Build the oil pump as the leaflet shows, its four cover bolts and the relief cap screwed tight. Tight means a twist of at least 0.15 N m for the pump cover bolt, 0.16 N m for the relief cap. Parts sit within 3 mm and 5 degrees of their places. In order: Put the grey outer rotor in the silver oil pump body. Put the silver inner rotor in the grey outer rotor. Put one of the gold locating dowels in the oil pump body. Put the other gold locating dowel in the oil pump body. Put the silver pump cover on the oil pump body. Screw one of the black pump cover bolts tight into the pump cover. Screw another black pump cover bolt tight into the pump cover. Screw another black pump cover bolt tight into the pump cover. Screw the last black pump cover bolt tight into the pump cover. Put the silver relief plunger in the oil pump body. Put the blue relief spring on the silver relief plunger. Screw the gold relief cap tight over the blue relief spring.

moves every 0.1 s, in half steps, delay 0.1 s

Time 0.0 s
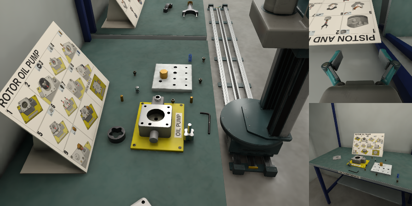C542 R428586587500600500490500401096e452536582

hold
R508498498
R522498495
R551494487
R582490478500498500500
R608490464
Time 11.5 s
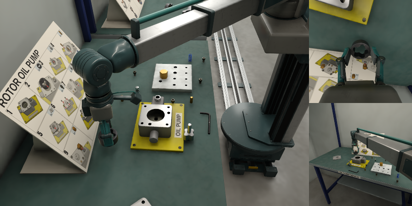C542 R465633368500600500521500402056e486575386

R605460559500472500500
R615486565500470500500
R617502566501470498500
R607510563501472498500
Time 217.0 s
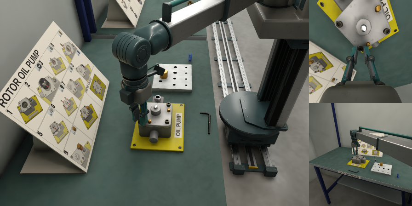C542 R487632377501600500576499435017e502577396

hold
hold
hold
R499500502500524500500
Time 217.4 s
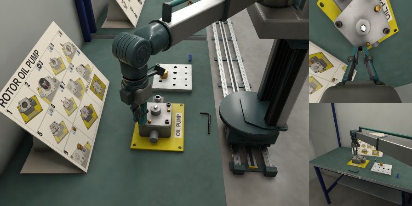C542 R487632377501600500576499435011e502577396

R498500503500568500500
R497500505500612500500
R496500507501636498500
R497500508503644499500
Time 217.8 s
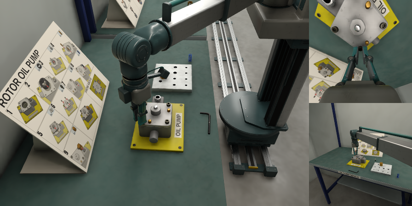C542 R486632377501600499545499411011e502577397

R500500507503646499500
R502500508503648499500
R503500507503648499500
R505500508503648499500
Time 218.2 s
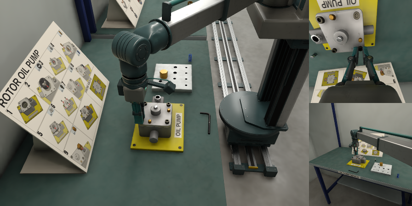C542 R486632378501600499464500407011e502577398

R506500506504646498500
R504500505501622498500
R503500502501578498500
R502500501500536500510
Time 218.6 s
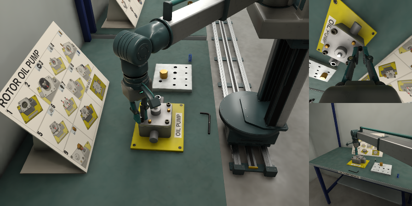C542 R487632379501600499409501459011e503577398

R502500501500510500506
hold
hold
R498500499500474500500
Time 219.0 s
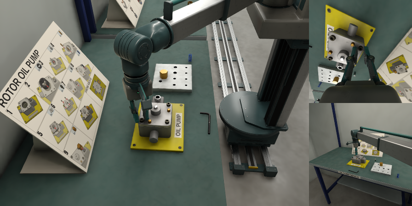C542 R487632379501600499406501467017e503577399

R497500498500430500500
R495500497500388500500
R493500496497364501500
R494500494497356501500
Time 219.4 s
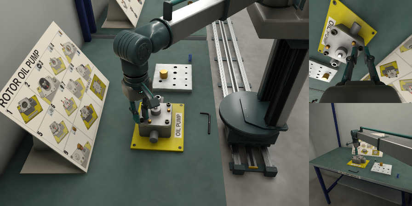C542 R487632379501600500426501433017e502577398

R497500493497354501500
R498500492499352502500
R500502493499352502500
R502500494499352502500
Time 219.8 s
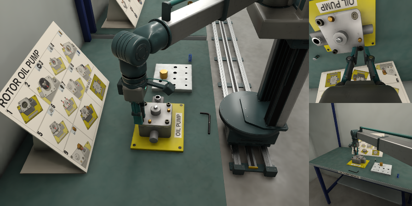C542 R486632378501600499500499400017e502577397

R504500493497354501500
R503500495497378501500
R502500497498422499500
R501500498500464500483
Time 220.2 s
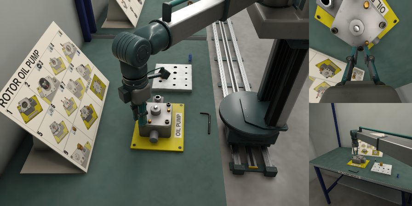C542 R487632377501600499570498428017e502577396

hold
hold
R500500500
hold
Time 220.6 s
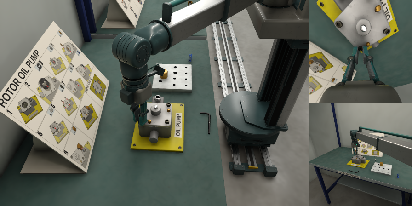C542 R487632377502600500576499435011e502577396

hold
R499500502500526500500
R498500503500570500500
R497500505501612498500
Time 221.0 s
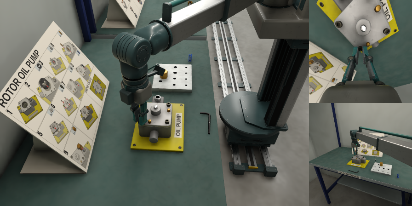C542 R487632377501600499572499430011e502577396

R496500507503636499500
R497500508503644499500
R500500507503646499500
R500500507503648499500
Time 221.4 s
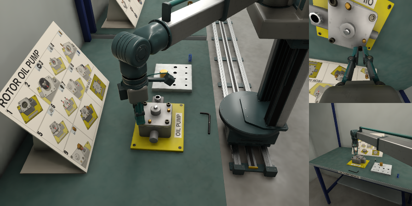C542 R486632378501600499505499400011e502577397

R502500508503648499500
R503500507503648499500
R506500506503648499500
R504500505501622498500
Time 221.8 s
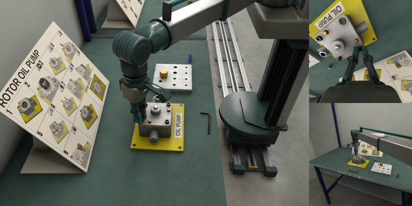C542 R487632379501600499429500429011e503577398

R502500504501578498500
R501500503501534498510
R501500503501510498506
hold
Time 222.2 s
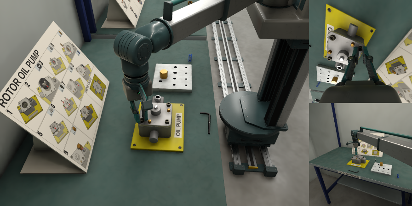C542 R487632379501600499406501467012e503577398

R501502498500500500500
R499500497500474500500
R498500496499430502500
R495500497499388502500
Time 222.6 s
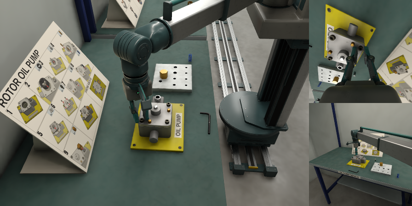C542 R487633379502600500408501461017e503577398

R496500495497364501500
R496500495497356501500
R497500493497354501500
R497500493497352501500
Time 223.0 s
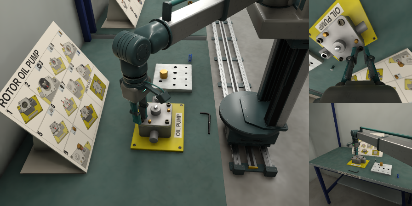C542 R486633379502600499459500409017e502577398

R500500493499352502500
R501500491499352502500
R503500492499354502500
R503500495497378501500
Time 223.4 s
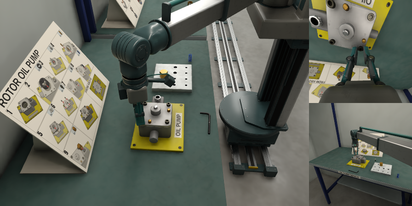C542 R486633377501600500541499409017e502577396

R502500497498422499500
R501500498500464500483
R500500500
hold
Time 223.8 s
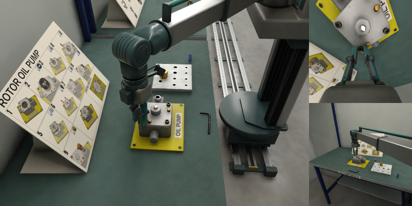C542 R487632377502600499576498435017e502577396

hold
hold
hold
R499500502500526500500
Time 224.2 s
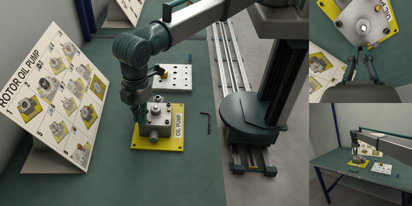C542 R487633377501600500576499435011e502577396

R498500503500570500500
R497500505501612498500
R497500508501636498500
R497500508503644499500
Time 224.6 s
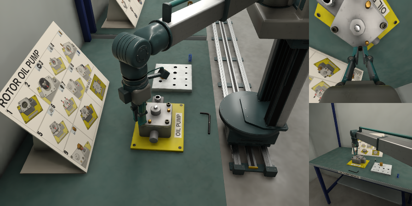C542 R486633377501600499545499411011e502577396

R500500507503646499500
R502500508503648499500
R503500507503648499500
R505500508503648499500
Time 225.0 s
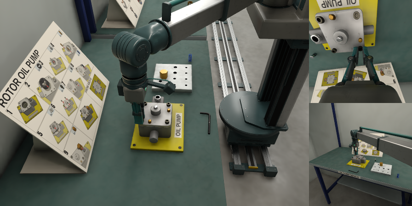C542 R486633378501600499464500407011e502577398

R506500506502646497500
R504500505501622498500
R503500502501578498500
hold
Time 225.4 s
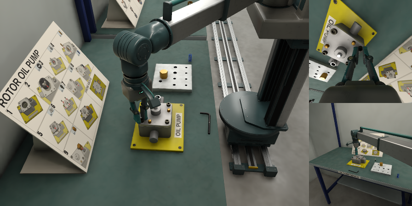C542 R487633379501600499409501459011e503577398

hold
hold
hold
R500500500500500500510
R500500500500500500506
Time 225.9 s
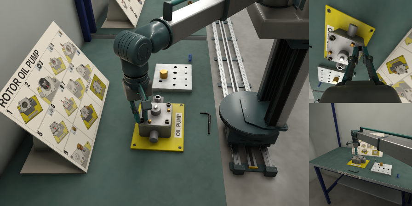C542 R487633379501600499406501467011e503577398

hold
hold
R500500500500492500500
R498500499500454500500
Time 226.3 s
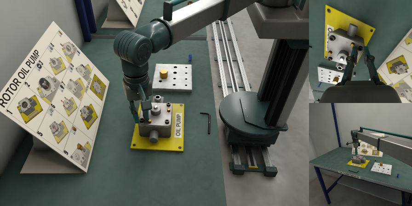C542 R487633379501600499406501466017e503577398

R497500498500408500500
R495500497499372502500
R494500494497358501500
R496500495497354501500
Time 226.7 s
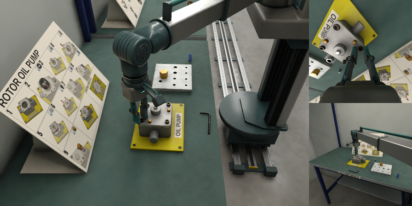C542 R487633379501600500441500419017e502577398

R497500493497354501500
R500500493499352502500
R501500491499352502500
R503500492499352502500
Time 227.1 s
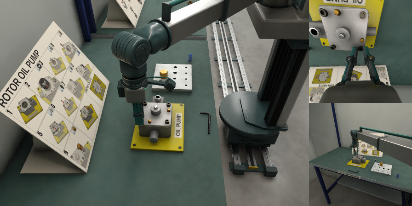C542 R486633378501600500521499402017e502577397

R503500495497362501500
R502500497498400499500
R501500498500444500483
R501500498500480500500
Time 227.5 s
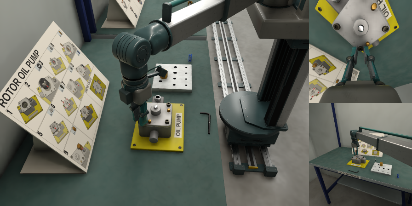C542 R487633377502600499575498433017e502577396

hold
R500500500
hold
hold
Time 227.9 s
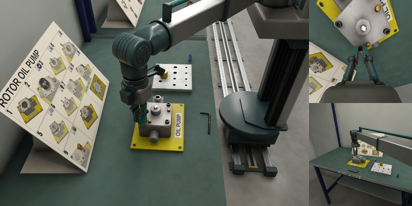C542 R487633377501600500576499435011e502577396

R500500500500508500500
R499500502500546500500
R498500503501592498500
R497500505503628499500
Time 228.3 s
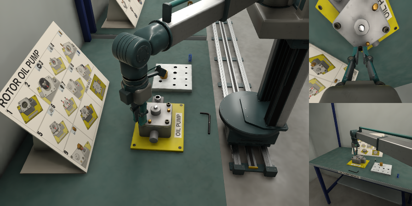C542 R487633377501600499561499421011e502577396

R497500508503642499500
R499500509503646499500
R500500507503646499500
R502500508503646499500
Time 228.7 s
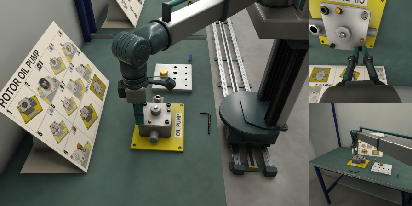C542 R486633378501600499484500401011e502577397

R503500507503646499500
R505500508503648499500
R506500506503640499500
R504500505501602498500
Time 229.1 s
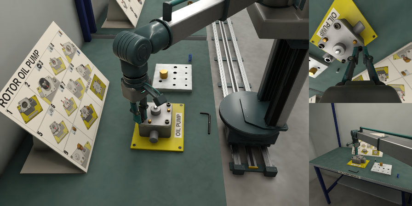C542 R487633379501600499416501445011e503577398

R503500502501556498510
R502500501501520498506
hold
hold
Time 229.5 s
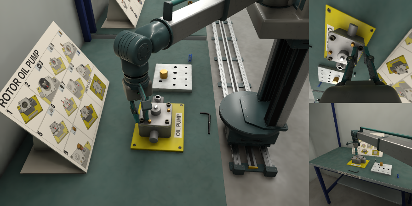C542 R487633379502600500406501467017e503577398

R498500499500492500500
R498500499499460502500
R497500498499424502500
R495500497497394501500
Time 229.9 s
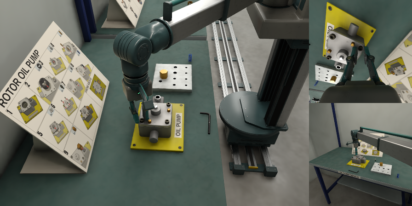C542 R487633379501600499413501451017e503577398

R496500495498382499500
R496500495498378499500
R496500495499384502500
R498500496499416502500
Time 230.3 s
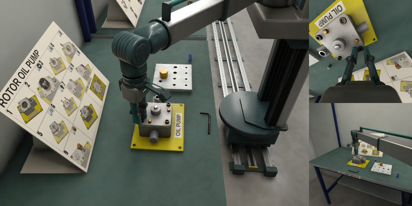C542 R486633378502600500462500407017e502577397

R499500497499454502483
hold
hold
hold
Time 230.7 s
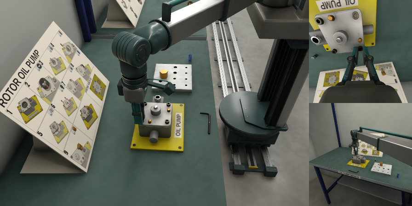C542 R486633378501600499482500402011e502577397

hold
hold
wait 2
R501500503501536498500
R502500504501570498500
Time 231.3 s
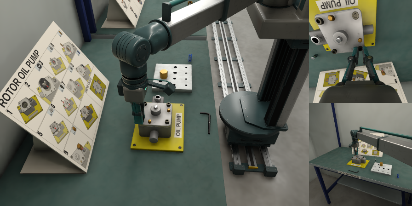C542 R486633378501600499479500402011e502577397

R501500506501598498500
R504500505503602499500
R502500504503576499500
hold
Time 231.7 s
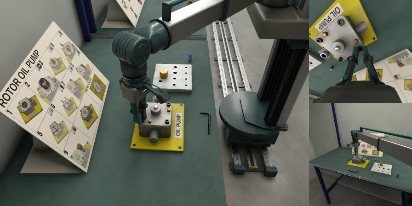C542 R487633379502600500432501427012e502577398

R501500503500516500500
hold
hold
hold
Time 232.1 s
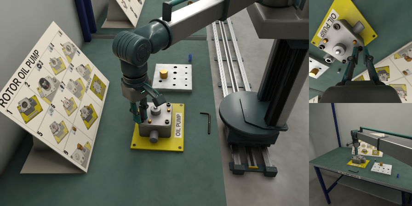C542 R487633379502600499427501431012e502577398

R500500500500500500510
R500500500500500500506
hold
hold
hold
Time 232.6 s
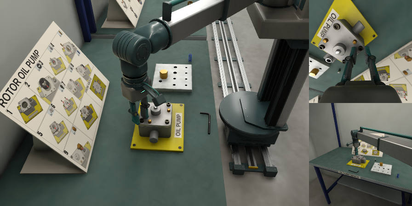C542 R487633379502600499427501432019e502577398

R500500500
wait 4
R499486502502498501500
R495474508501492503500
R482466536501468503500
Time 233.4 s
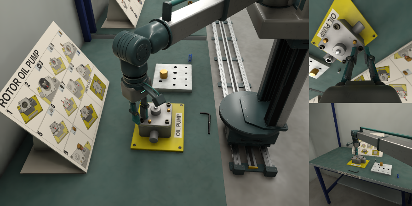C542 R487632379501600500428501431018e502576398

R466474569501442503500
R455492602500418500500
R455510620500408500512
R466522632500406500500
